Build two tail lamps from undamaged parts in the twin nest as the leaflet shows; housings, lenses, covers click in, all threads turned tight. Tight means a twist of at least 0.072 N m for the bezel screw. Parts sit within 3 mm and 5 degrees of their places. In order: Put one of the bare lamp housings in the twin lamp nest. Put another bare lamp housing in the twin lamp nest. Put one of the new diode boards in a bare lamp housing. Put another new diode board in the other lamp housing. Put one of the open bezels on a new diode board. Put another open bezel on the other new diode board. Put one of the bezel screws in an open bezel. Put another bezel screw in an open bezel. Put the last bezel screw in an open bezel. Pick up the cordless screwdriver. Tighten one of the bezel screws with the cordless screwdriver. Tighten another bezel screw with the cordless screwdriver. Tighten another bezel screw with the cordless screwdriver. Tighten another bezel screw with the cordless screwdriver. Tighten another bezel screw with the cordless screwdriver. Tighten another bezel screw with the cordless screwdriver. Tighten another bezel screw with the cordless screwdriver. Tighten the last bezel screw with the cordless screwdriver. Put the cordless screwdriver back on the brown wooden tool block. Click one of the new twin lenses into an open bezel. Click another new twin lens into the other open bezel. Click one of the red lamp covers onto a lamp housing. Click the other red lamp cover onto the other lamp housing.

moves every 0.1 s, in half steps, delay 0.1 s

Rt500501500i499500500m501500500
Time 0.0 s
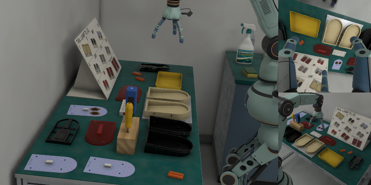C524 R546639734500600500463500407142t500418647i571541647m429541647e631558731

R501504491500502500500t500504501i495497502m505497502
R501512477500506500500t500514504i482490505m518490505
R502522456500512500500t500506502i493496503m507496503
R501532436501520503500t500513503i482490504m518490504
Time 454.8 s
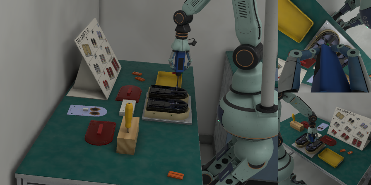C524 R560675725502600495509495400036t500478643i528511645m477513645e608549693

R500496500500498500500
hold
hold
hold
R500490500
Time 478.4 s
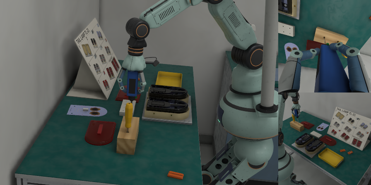C524 R501667625497600495469494405035t500479643i530505645m480517645e574568664

hold
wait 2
R499506502
R499514502
R499516502
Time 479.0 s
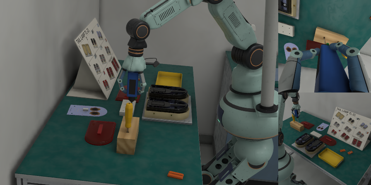C524 R501668625497600495470494405035t500479643i530505645m480517645e574569664

R500516500499500502500
R502518501
R502522501i457485473m535477472
R500532500
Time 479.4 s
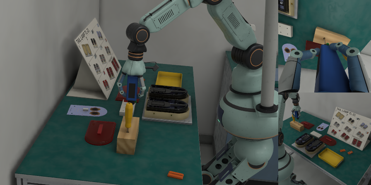C524 R501672625496600494470494405035t500479643i530505645m480517645e573570663

R498544499
R500548500
R500544500
R500532500
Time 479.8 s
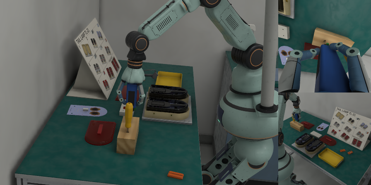C524 R501682625496600495470494405035t500479643i530505645m480517645e569574662

R500518500
hold
R500502500
hold
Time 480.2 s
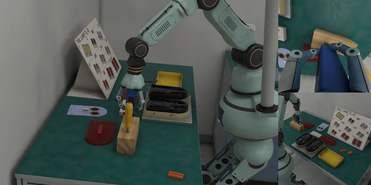C524 R501686625496600494470494405035t500479643i530505645m480517645e568575661

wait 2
Rt500513494i476491490m520487489
Rt500501500i499500500m501500500
Rt500498500i501501500m498501500
R501500498t500496500i503502500m497502500
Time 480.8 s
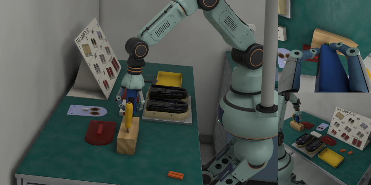C524 R501686625496600494470494405039t500478643i532506645m478518646e568575661

Rt500488501i506507500m491504500
Rt500484503i507509501m488504501
Ri502511501m490502501
Ri499508501m494500501
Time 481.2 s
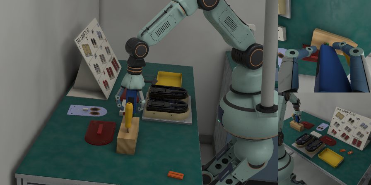C524 R501686625496600494470493405061t500463646i537515646m468521646e568575661

hold
hold
Ri499501500
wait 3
R500494500
R500486500
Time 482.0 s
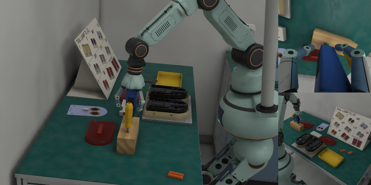C524 R501686625496600494470493405064t500461646i535520647m466520647e568575661

R500470500
R500450500
R500432500
R500422500
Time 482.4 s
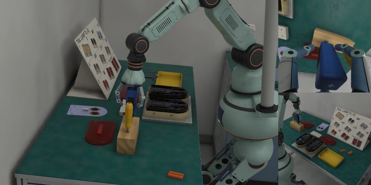C524 R501678625496600494470493405064t500461646i535520647m466520647e572571663

R500426500
R499438502
R500454500
R500470500
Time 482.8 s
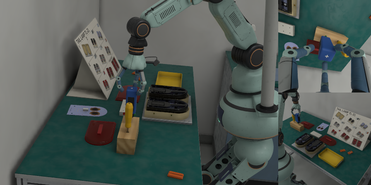C524 R501663625496600494470493405064t500461646i535520647m466520647e576567665

R500486500
hold
hold
hold
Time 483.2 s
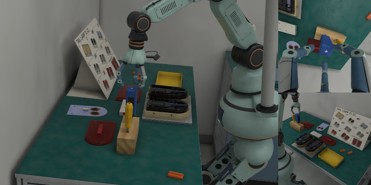C524 R501660625496600494470493405064t500461646i535520647m466520647e577566665

R506492494t500504500i496498500m504497500
R518484488500502500500
R541488474501506498500t500504500i496498500m504497500
R562498459501510498500t500504500i496498500m504497500
R576508447500512500500i495497499m505497499
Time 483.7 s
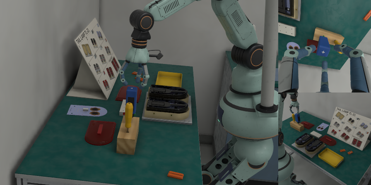C524 R507658621497600495467494406055t500465646i531518647m469518647e581563664

R580516440498518499500t500517495i479488492m521488492
R574532434499528497500t500506499i492495498m509495498
R563544429501538496500t500517494i480488491m520489491
R555556423499544494500t500492503i510506504m489506504
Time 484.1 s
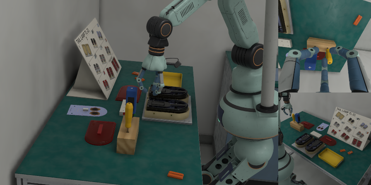C524 R524663608496600496451494413027t500476644i518510643m483510643e586562659

R548560424499550494500t500491503m488507504
R542564425499554497500
R539568423499558497500
R534570422499560497500
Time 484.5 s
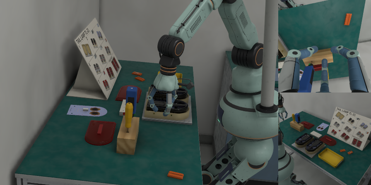C524 R534676591497600497422496438045t500469646i526515646m474515646e584569647

R531570423499560497500
R530572424499560497500
R528572425499560497500
R528572425499562497500
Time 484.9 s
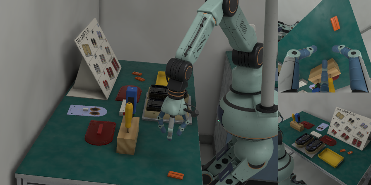C524 R541692575499600500402499478048t500468647i527516646m472516646e581580632

R527570427499560497500
R522560438498550499500
R518548450500542500500
R513532465500528500500
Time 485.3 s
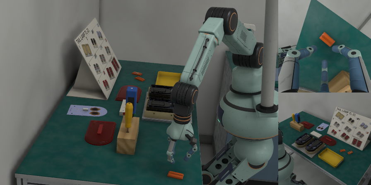C524 R546706560500600501402500520048t500468647i527516646m472516646e581594620

R508518481500516500500
R504508491497508501500
R501504496
hold
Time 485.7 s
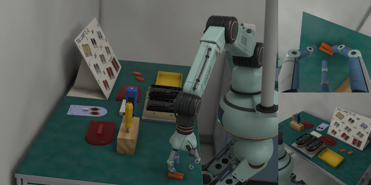C524 R548710556500600500405500531048t500468647i527516646m472516646e582596618

R499500502500500500500
hold
R500500500
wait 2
R500508500
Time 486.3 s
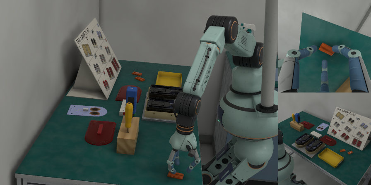C524 R548710556500600500405500531048t500468647i527516646m472516646e582596618

R500516500
R500526500
R500532500
R500526500
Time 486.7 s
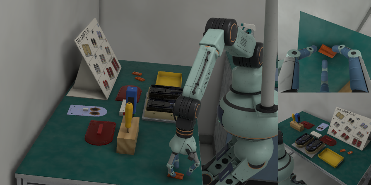C524 R548715556500600500405500531048t500468647i527516646m472516646e581599617

R500518500
hold
hold
Rt500506500i495497500m505497500
Rt500512500i490494500m510494500
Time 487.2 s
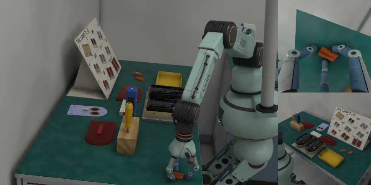C524 R548717556500600500405500531048t500468647i527516646m472516646e580601616

Rt500512500
Rt500502499i498499499m502499499
Rt500503498i494497497m506497497
Rt500507496i489494495m511494495
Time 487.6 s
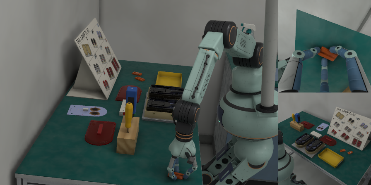C524 R548717556500600500405500531033t500477647i522512647m478512647e580601616

R500498500t500509497i488493495m512494495
R500488500
R499476504t500507497i489495495
R498462525
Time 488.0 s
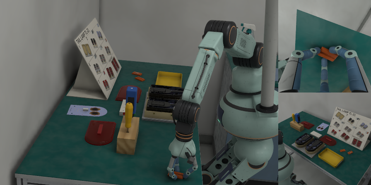C524 R548715556500600500405500531030t500478646i520511646m479511646e581599617

R496454550501498498500
R493456577500496500500
R491466594500496500500
R491476602501496498500
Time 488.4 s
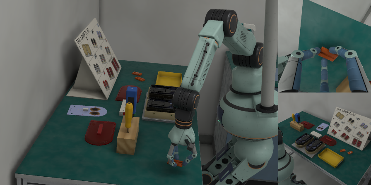C524 R547707569500600500404500529030t500478645i520511646m479511646e581586628

R492482604503496499500
R492484604503494499500
R491484602
R490486603501496498500
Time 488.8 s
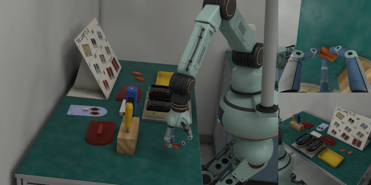C524 R545702591500600500403500525030t500478645i520511646m479511646e580575641

R490486603500494500500
R492486604502494501500
R493486603503496499500
R492486604503496499500
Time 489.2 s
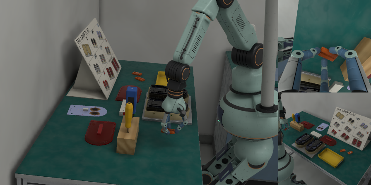C524 R543699614500600500402500522030t500478645i520511646m479511646e581567654

R490486603503496499500
R491486602503496499500
R490486603500494500500
R490486603500494500500
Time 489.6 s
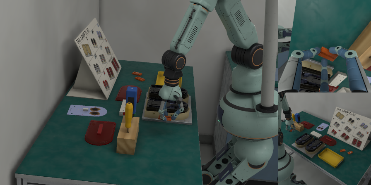C524 R541696636500600500402500518030t500478645i520511646m479511646e583562667

R490486603503496499500
R492488604503496499500
R492490604502496501500
R491494602502496501500
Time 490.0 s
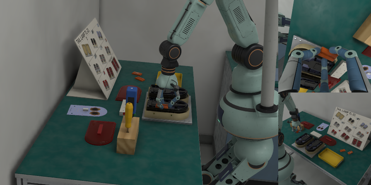C524 R539693659500600499401500515030t500478645i520511646m479511646e585558677

R491502597503494499500
R492516578
R493528558503498499500
R495526530
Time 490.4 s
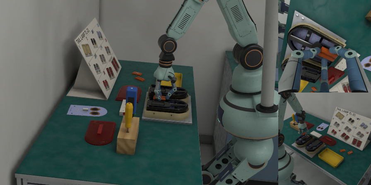C524 R537695678500600499401500512030t500478645i520511646m479511646e583560684

R499520509
R500512500
R500506500
hold
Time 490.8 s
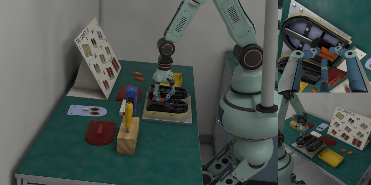C524 R537699680501600500401501511030t500478645i520511646m479511646e581561684

Ri488496495m512496495
hold
hold
R499508497499500502500
R499514497501500503500
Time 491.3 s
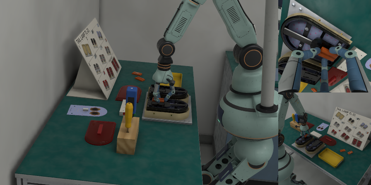C524 R537700680500600500401500511030t500479645i520512646m479512646e580561684

R500514500
R500510500
R500506500
hold
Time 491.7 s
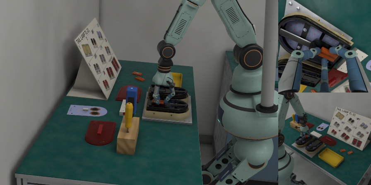C524 R537702680499600501401499511030t500479645i520512646m479512646e578563683

R500502500
hold
hold
Rt500503499i494498498m506498498
Rt500499500i499500500m501500500
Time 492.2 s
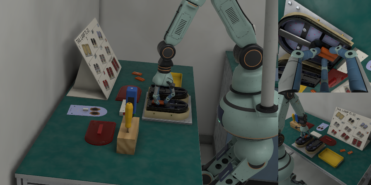C524 R537702680499600501401499511030t500478645i520512646m479512646e578563683

Rt500498500i502501500m498501500
Rt500496500i503502500m497502500
hold
hold
